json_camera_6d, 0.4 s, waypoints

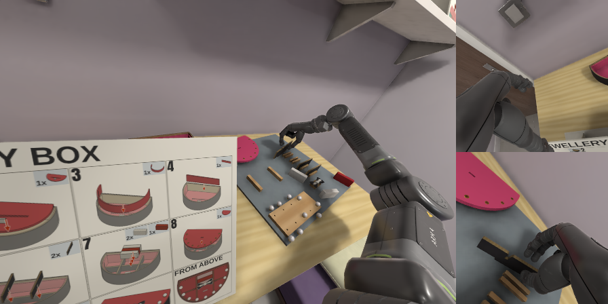R 264 -33 690, -25 74 62, -70 -58 42, 20, tips 15 29 125, 24 64 125, 7 64 126, -10 41 66, -21 39 59. L -274 -140 66, -19 79 59, 59 57 -57, 96, tips 15 12 123, 23 -106 124, 6 -106 125, -10 -40 67, -21 -39 60. Base. Head -38 22. Camera 388, 19 -78 -59
{"right": {"position": [0.264, -0.033, 0.690], "rotation": [-0.668, 0.332, -0.666, -0.702, -0.579, 0.415], "gripper": 0.020, "thumb": [0.015, 0.029, 0.125], "index": [0.024, 0.064, 0.125], "middle": [0.007, 0.064, 0.126], "ring": [-0.010, 0.041, 0.066], "little": [-0.021, 0.039, 0.059]}, "left": {"position": [-0.274, -0.140, 0.066], "rotation": [0.784, -0.236, 0.574, 0.590, 0.572, -0.570], "gripper": 0.096, "thumb": [0.015, 0.012, 0.123], "index": [0.023, -0.106, 0.124], "middle": [0.006, -0.106, 0.125], "ring": [-0.010, -0.040, 0.067], "little": [-0.021, -0.039, 0.060]}, "base": [0.000, 0.000, 0.000], "head": [-0.670, 0.387]}

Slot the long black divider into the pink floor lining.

{"right": {"position": [0.262, -0.029, 0.694], "rotation": [-0.668, 0.336, -0.663, -0.702, -0.579, 0.414], "gripper": 0.013, "thumb": [0.015, 0.035, 0.125], "index": [0.024, 0.059, 0.125], "middle": [0.007, 0.058, 0.126], "ring": [-0.010, 0.040, 0.066], "little": [-0.021, 0.039, 0.060]}, "left": {"position": [-0.275, -0.140, 0.066], "rotation": [0.783, -0.236, 0.576, 0.591, 0.572, -0.569], "gripper": 0.096, "thumb": [0.015, 0.012, 0.123], "index": [0.023, -0.106, 0.124], "middle": [0.005, -0.106, 0.125], "ring": [-0.010, -0.040, 0.066], "little": [-0.021, -0.039, 0.060]}, "base": [0.000, 0.000, 0.000], "head": [-0.670, 0.387]}
